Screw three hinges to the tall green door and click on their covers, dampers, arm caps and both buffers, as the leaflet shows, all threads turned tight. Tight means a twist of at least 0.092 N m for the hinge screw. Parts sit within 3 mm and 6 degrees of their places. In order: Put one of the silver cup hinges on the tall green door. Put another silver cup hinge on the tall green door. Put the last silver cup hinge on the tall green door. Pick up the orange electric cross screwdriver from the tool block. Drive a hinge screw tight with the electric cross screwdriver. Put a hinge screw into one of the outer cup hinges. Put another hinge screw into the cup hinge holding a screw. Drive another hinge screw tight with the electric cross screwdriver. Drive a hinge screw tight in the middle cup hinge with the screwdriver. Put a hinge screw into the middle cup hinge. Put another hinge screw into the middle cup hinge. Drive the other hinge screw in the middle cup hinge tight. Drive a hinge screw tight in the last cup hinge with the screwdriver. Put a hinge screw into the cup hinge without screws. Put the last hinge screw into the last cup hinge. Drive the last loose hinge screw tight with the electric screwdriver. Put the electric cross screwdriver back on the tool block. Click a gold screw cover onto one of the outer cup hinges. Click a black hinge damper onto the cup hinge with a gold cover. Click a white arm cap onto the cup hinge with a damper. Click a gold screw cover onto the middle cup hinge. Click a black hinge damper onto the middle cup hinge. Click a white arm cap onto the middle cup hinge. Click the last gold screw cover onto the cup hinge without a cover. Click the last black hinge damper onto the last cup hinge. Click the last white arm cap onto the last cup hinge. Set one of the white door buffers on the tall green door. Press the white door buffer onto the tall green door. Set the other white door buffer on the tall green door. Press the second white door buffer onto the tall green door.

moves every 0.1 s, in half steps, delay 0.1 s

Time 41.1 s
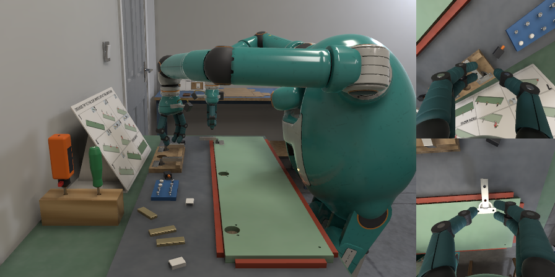C516 R502587607500600503499497600028t500477645i512522646m488522646e556507653 L469583533501600500447500416028t500523645i512478646m488478646e508518468

L477530541499414503500
L483534530499438503500
L491534516501466502500
L496522506500486500500
L498508501500496500500
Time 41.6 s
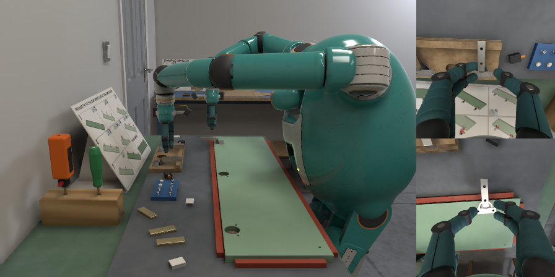C516 R502587607500600503499497600028t500477645i512522646m488522646e556507653 L465591541500600500502500400028t500523645i512478646m488478646e511523483

hold
hold
L501514508
L501528515500502500500
L500534513
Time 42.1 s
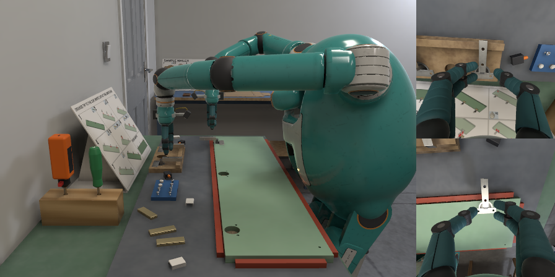C516 R502587607500600503499497600028t500477645i512522646m488522646e556507653 L465593542500600500502500400028t500523645i512478646m488478646e512524485

L500534506
L501530502
L500522500
L500512500
hold
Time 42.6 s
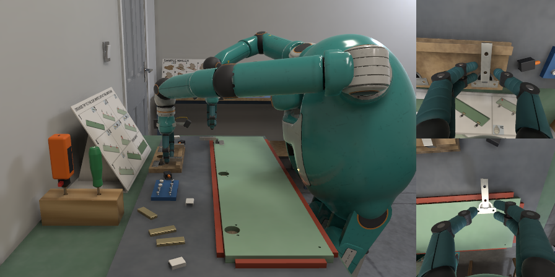C516 R502587607500600503499497600028t500477645i512522646m488522646e556507653 L465601544500600500501500400028t500523645i512478646m488478646e514529489

hold
Lt500496500i500504500m500503500
Lt500495500m500504500
Lt500495500i500504500
Lt500495500i500504500m500504500
Lt500495500i500504500m500504500
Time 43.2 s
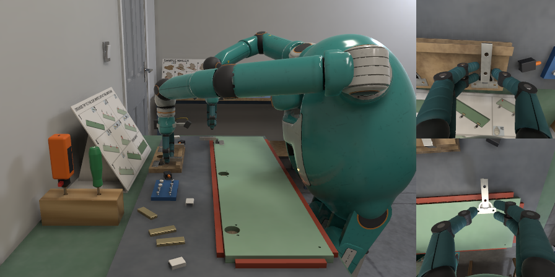C516 R502587607500600503499497600028t500477645i512522646m488522646e556507653 L465601544500600500502500400020t500519645i512482646m488481646e514530489

Lt500495500i500504500
Lt500495500i500504500m500504500
Lt500501500i500499500m500504501
Lt500496498i500503499m500502499
Lt500488495i500509497m500507497
Lt500480490i500515494m500512494
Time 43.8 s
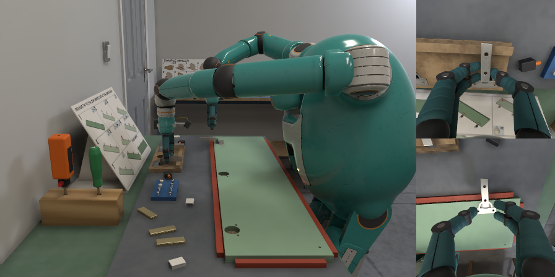C516 R503587607500600503499497600028t500477645i512522646m488522646e556507653 L465601544500600500502500400013t500515646i512484647m488485647e514530489

Lt500478489i500516493m500515493
Lm500515494
Lt500480490i500516493
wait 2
L500480500
L501460497501504502500
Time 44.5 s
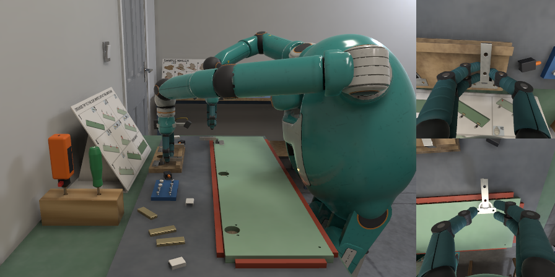C516 R502587607500600503499497600028t500477645i512522646m488522646e556507653 L465601544500600500502500400010t500513645i512485646m488485646e514530489

L509448479501518502500
L522450456500536500500
L532460431500556500500
L543476414499570498500
L546488406499576498500
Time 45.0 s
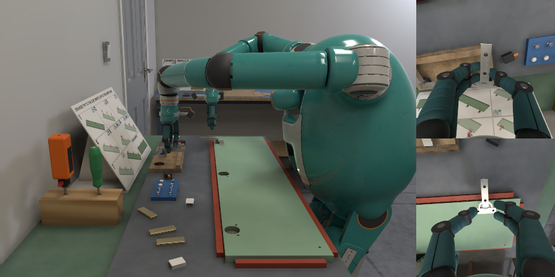C516 R502587607500600503499497600028t500477645i512522646m488522646e556507653 L469589535499600500476500403010t500513645i512486646m488485646e509521471

L546490404499578498500
L546492404499578498500
L546494406501578497500
L546496406501576497500
L548496404499578498500
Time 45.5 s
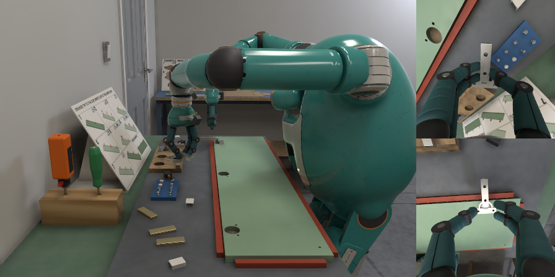C516 R502587607500600503499497600028t500477645i512522646m488522646e556507653 L481587509499600501417500444010t500513645i512486646m488485646e511517440

L546496406497578499500e540484411
L546498406499576498500e547482413
L546498406499576498500
L546498406500578500500
L545498407500578500500
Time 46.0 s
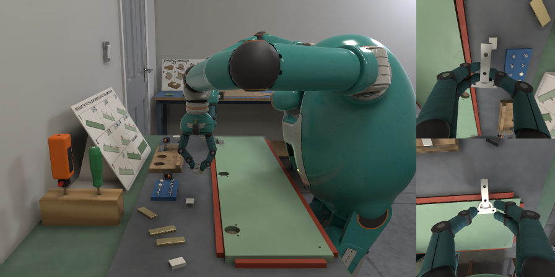C516 R502587607500600503499497600028t500477645i512522646m488522646e556507653 L494586482500600500401500514010t500513645i512486646m488485646e523514414

L545500407499578498500
L545500407499578498500
L546502406499578498500t500481491m500516493
L546502406500578500500
L545504409500576500500
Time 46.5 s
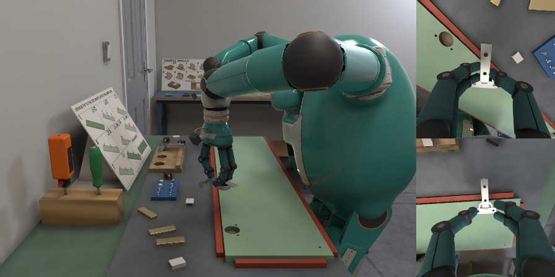C516 R502587607500600503499497600028t500477645i512522646m488522646e556507653 L506586456500600500436500577010t500513645i512486646m488485646e544510394

L544506411499574498500
L541510419499566498500
L528516443500548500500
L516520469500528500500
L506514487
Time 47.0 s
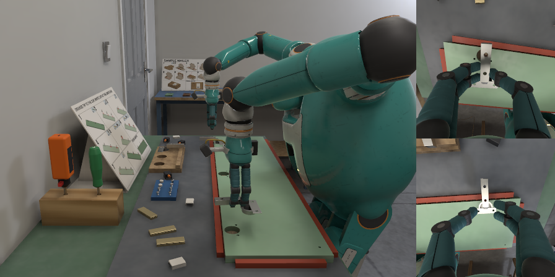C516 R503587607500600503499497600028t500477645i512522646m488522646e556507653 L516588434500600500493500600010t500513645i512486646m488486646e566505384

hold
hold
L500500500500502500500
hold
hold
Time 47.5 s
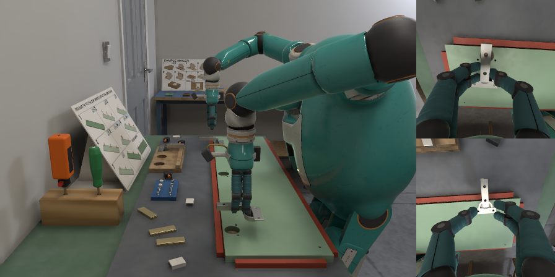C516 R502587607500600503499497600028t500477645i512522646m488522646e556507653 L517590433500600500498500600010t500513645i512486646m488486646e567505384

L475506501497498499500e476502505
L450514503496498500500
L446522505
L458526501497500499500
L478524499
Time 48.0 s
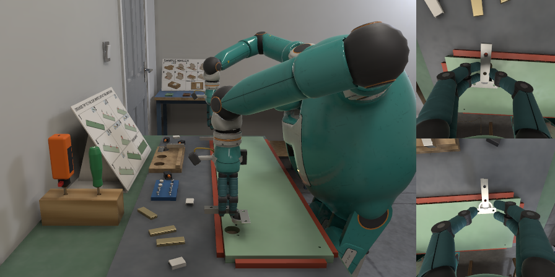C516 R502587607500600503499497600028t500477645i512522646m488522646e556507653 L509593433500600498498502600010t500513645i512486646m488486646e559508386

L494520500
L500518500
L500518500
L500514500
L500510500
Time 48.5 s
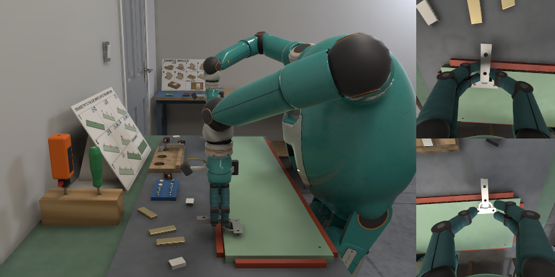C516 R502587607500600503499497600028t500477645i512522646m488522646e556507653 L506599433501600497498503600010t500513645i512486646m488486646e555512387

L500506500
hold
hold
hold
Lt500490496i500508497m500508497
Lt500499500i500501500m500501500
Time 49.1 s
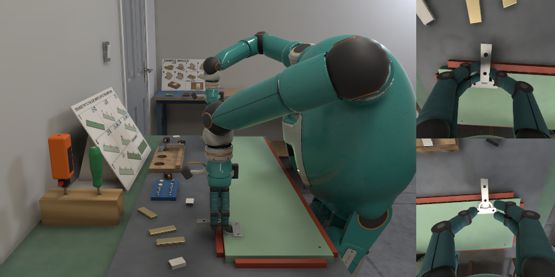C516 R502587607500600503499497600028t500477645i512522646m488522646e556507653 L506601433501600497498503600010t500513645i512486646m488486646e555512387

Lt500501500i500499500m500498500
Lt500503500i500497500m500497500
Lt500503500i500496500m500496500
Lt500503500
Lt500504500i500498500m500499500
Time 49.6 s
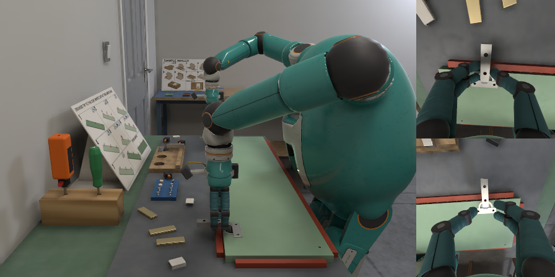C516 R502587607500600503499497600028t500477645i512522646m488522646e556507653 L506601433501600497498503600018t500517645i512482647m488482646e555512387

Lm500499500
Lt500503500
Li500499500
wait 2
R494490496500512500500 L500486500
R486482492500530500500 L500470500
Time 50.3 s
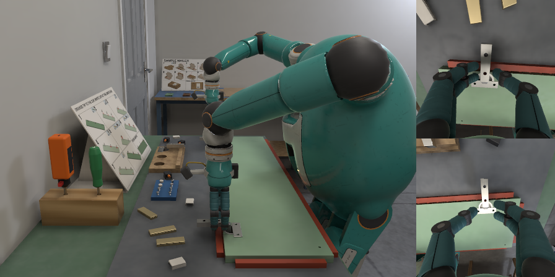C516 R502587607500600503499497600028t500477645i512522646m488522646e556507653 L506601433501600497498503600024t500521646i512480647m488480646e555512387

R476484486500558500500 L500454500
R465492479500580500500e464504483 L501446502500500500500t500504500i500496500m500495500
R459496475500592500500e456506478 L500452500t500513500i500488500m500487500
R458498473500596500500e458510479 L500466500t500516500i500484500m500483500
R458504473500598500500e461514480 L500486500t500513500
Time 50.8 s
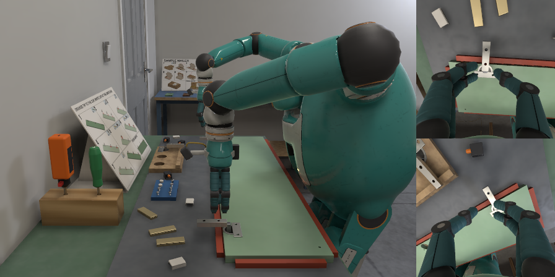C516 R495583603502600502554498584028t500477645i512522646m488522646e549508649 L506589433500600497498503600032t500525646i512476647m488476646e558507386

R456498473501598502500e465510479
R459502475501598502500e464510477 L500500500
R459504475501600502500
R459506475501600502500 L500500500
R458504473501598502500
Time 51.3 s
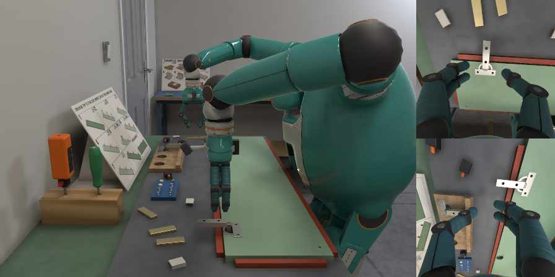C516 R484584596502600500600498507028t500477645i512522646m488522646e538512643 L506587433501600497498503600057t500538646i512464647m488463646e559507386

R460506472501598502500
R459506475503598501500
R459508475503598501500e467504467
R459512475501598502500
R459514475501594502500
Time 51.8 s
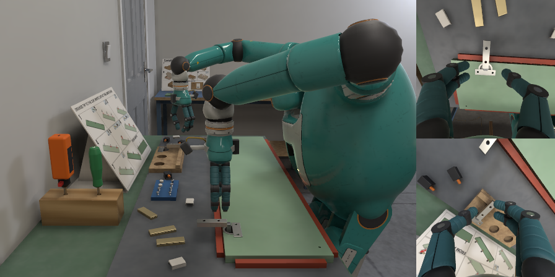C516 R472586589501600500565499424028t500477645i512522646m488522646e529515635 L506587433501600497498503600057t500538646i512464647m488463646e559506386

R464518477503586501500
R475522484503562501500
R486526490500536500500
R494518496498518501500
hold
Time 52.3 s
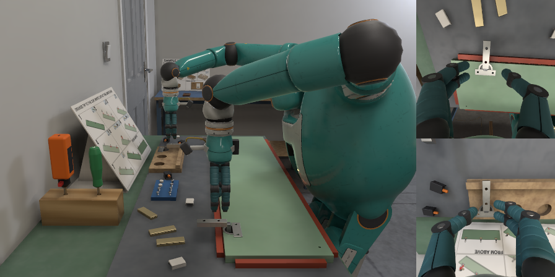C516 R464591584501600500504500400028t500477645i512522646m488522646e522519628 L506587433501600497498503600057t500538646i512464647m488463646e559507386

hold
R500512500
R498526501
R498530501
R498528501501498502500
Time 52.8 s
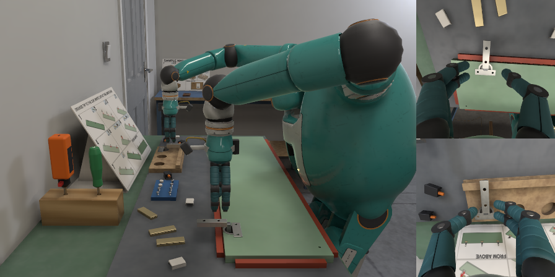C516 R463595583500600500501500400028t500477645i512522646m488522646e522520627 L506587433501600497498503600057t500538646i512464647m488463646e559506386

R500524500
R502520499
R500512500
hold
hold
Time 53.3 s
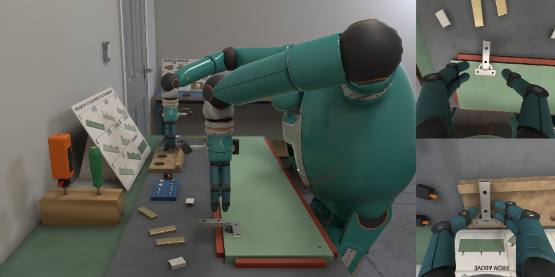C516 R463601583500600500502500400028t500477645i512522646m488522646e521523627 L506587433501600497498503600057t500538646i512464647m488463646e559506386

Rt500504500i500496500m500497500
Rt500505500m500496500
Ri500496500
Rt500505500i500496500m500496500
Rt500505500i500496500m500496500
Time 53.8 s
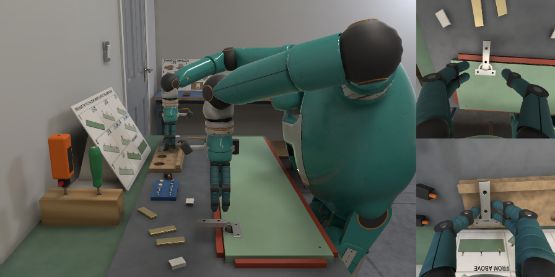C516 R463601583499600500502500400020t500481645i512518646m488519646e521523627 L506587433501600497498503600057t500538646i512464647m488463646e559506386

Ri500496500m500496500
Rt500505500i500496500m500496500
Rt500499500i500501500m500496500
Rt500505498i500497499m500497499
Rt500513494i500491496m500492496
Rt500520490i500485494m500487494
